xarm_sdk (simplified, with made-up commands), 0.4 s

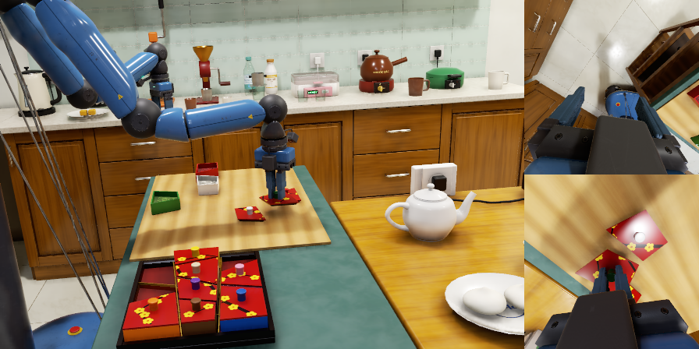R 524 -442 62, 0 0 -100, -51 86 -1, 16. L 555 298 167, 0 0 -100, 0 -100 0, 94. Base. Camera -232 -1492 531, 53 79 -31, 82 -57 -5
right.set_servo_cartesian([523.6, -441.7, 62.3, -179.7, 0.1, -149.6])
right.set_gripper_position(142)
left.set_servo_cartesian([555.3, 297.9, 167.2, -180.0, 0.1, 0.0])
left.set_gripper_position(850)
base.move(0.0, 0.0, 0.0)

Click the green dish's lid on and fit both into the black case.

right.set_servo_cartesian([471.8, -381.0, 75.4, -180.3, 0.0, -100.2])
right.set_gripper_position(0)
left.set_servo_cartesian([554.7, 298.2, 167.5, -180.0, 0.0, 0.0])
base.move(0.0, 0.1, 0.0)
